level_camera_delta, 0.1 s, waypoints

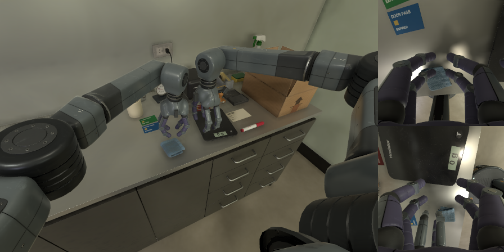R 69 505 582, 0 100 0, 41 0 -91, 69, tips 22 -44 176, 22 44 176, -22 44 176, -22 -44 176. L -71 539 563, -9 99 5, 97 8 21, 23, tips 22 21 176, 22 -21 176, -22 -21 176, -22 21 176. Camera 595, 0 67 74, 100 0 0

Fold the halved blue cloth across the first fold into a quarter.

R500500500500500500501t500500500i500500500m500500500r500500500 L502514492500500498501t500500500i500500500m500500500r500500500
